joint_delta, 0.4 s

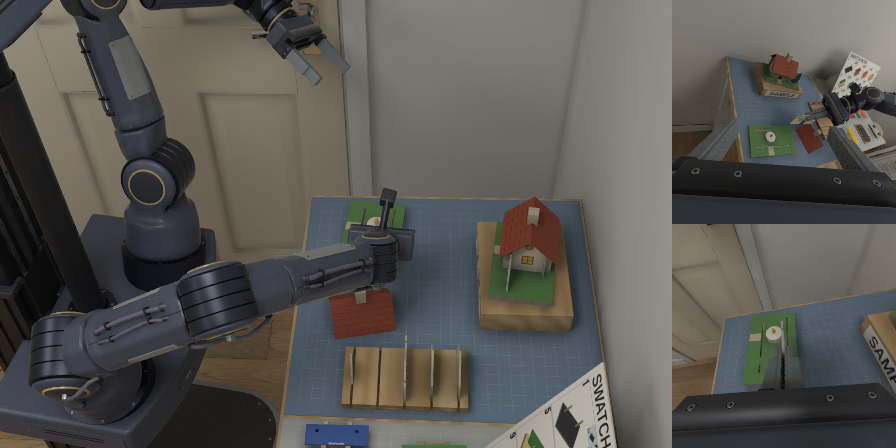R joints -14 57 22 81 24 37 95, 479 203 928, -9 80 -60, 100 8 -5, 2. L joints 2 -16 -52 106 40 70 106, 333 433 1094, 76 -43 -48, -22 -87 43, 110. Torso joints 456. Base. Camera 697 -864 2136, -19 65 -74, 97 22 -6

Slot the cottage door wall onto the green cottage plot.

R394551492494523401556498 B500500500
